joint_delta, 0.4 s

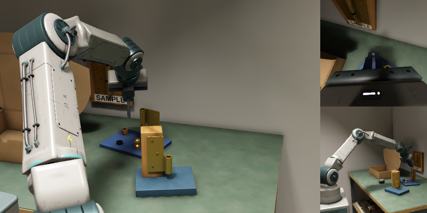R joints -42 49 -43 77 -113 -37 -53, 765 246 1000, 56 29 -78, 46 -89 0, 9. Torso joints 504. Base. Camera -394 -332 1494, 86 35 -38, 37 -93 -1

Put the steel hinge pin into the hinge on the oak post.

R647482562483524400296492 B500500500
